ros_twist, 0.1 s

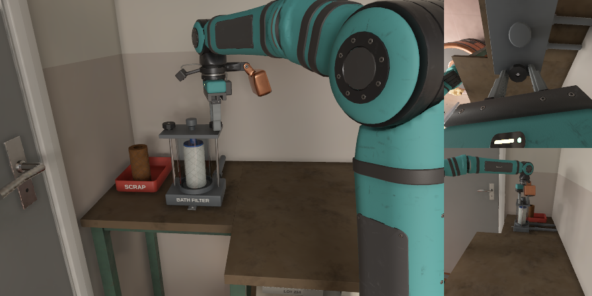R 697 -87 227, 0 0 -100, 93 -37 0, 43. Camera -50 324 469, 81 -47 -35, -51 -86 -4

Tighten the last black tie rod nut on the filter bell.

twist: {linear: {x: 0.000, y: 0.000, z: 0.000}, angular: {x: 0.01, y: 0.03, z: 1.97}}
gripper: {position: 0.043}
